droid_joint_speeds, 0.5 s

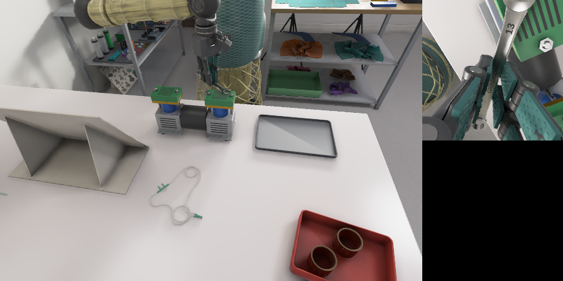R joints 103 31 94 103 103 98 -150, 689 -11 181, 0 0 -100, 69 -72 0, 13. Torso joints 434. Base. Camera 1403 112 603, -69 -13 -71, -13 99 -5

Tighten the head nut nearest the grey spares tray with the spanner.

[0.00, -0.05, -0.01, -0.05, -0.01, -0.01, -0.01, 1.00, 0.000, 0.000, 0.000, 0.000]
